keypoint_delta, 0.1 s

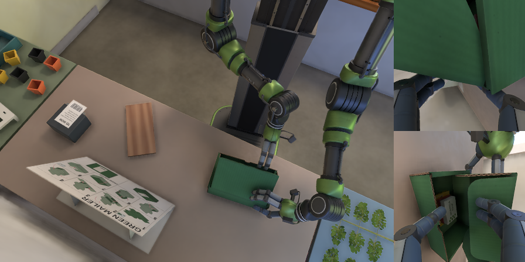R 244 949 334, -25 57 -79, -17 -82 -54, 51, tips 0 -32 146, 12 36 146, -12 36 146. L 215 978 199, -86 39 33, 24 88 -40, 50, tips 0 34 145, 12 -34 146, -12 -33 146. Base. Camera 1936, 1 90 44, 100 -1 0

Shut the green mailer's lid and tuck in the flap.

R503515507502505507503518507t500499500i500496501m500493501 L505504514491493477498510492t500500500i500502501m500500500 B500500500
